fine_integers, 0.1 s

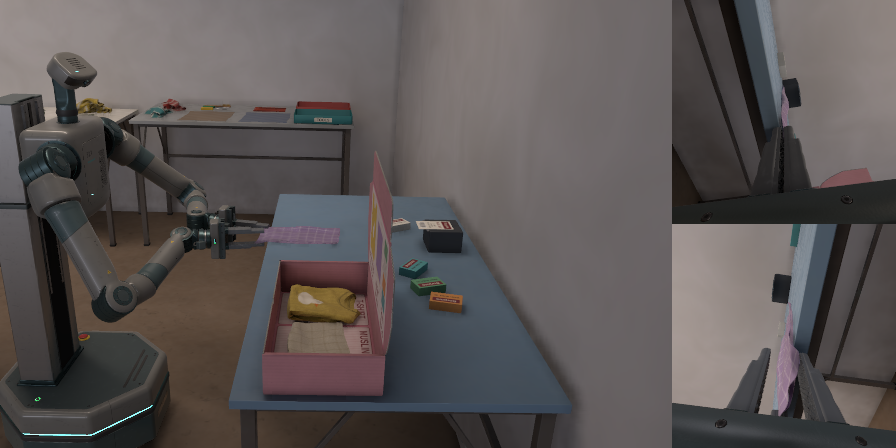R 668 -39 10, 99 17 0, 0 0 -100, 36. L 674 70 4, 98 -18 0, 0 -1 100, 2. Base. Camera 885 -1914 752, 2 94 -34, 100 -1 3
66837,-3854,1047,-12842,10884,-10832,3580,67363,7033,380,12969,10697,10764,223,0,0,0

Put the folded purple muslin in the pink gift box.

66579,-4859,1186,-12846,10888,-10830,2881,67365,7037,378,12969,10698,10766,0,0,-1,0
